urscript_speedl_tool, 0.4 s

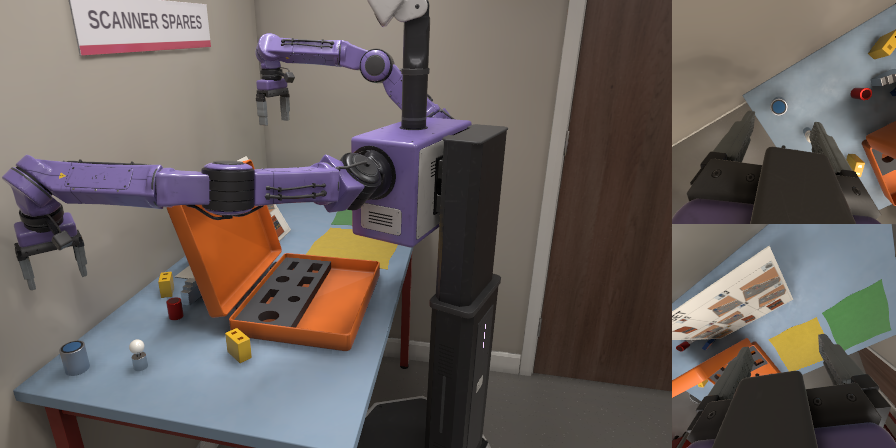R -202 251 1587, 0 100 0, 57 0 82, 94. L -562 432 871, -13 97 19, 82 0 58, 80. Base. Camera 1453, -1 36 93, 100 2 0

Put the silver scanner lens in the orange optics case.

speedl(in_tool([0.000, 0.000, 0.000, 0.00, 0.00, 0.00]), a=5) # right
rq_move(0) # right
speedl(in_tool([-0.054, -0.007, 0.177, 0.00, 0.01, 0.00]), a=5) # left
rq_move(62) # left
set_base([0.000, 0.000, 0.000])
